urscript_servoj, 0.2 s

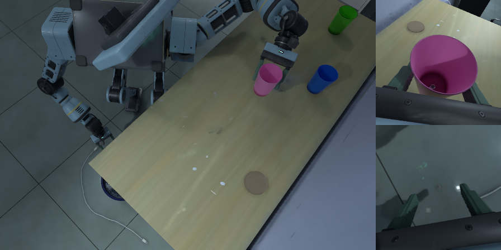R joints 59 37 -72 83 -158 40 21, 386 -206 115, 18 17 -97, 65 -76 -1, 76. L joints 111 135 -45 105 -28 66 -43, 375 551 912, 78 -32 -54, -39 -92 0, 72. Torso joints 71. Camera 882 275 1656, -39 1 -92, -6 100 4
servoj([1.0213, 0.6431, -1.2587, 1.4408, -2.7504, 0.6952, 0.3579]) # right
rq_move(79) # right
servoj([1.9458, 2.3525, -0.7770, 1.8288, -0.4810, 1.1500, -0.7446]) # left
rq_move(87) # left
set_torso([0.071])

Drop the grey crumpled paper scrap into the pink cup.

servoj([1.0238, 0.5681, -1.2749, 1.2772, -2.7357, 0.6009, 0.3051]) # right
rq_move(86) # right
rq_move(90) # left
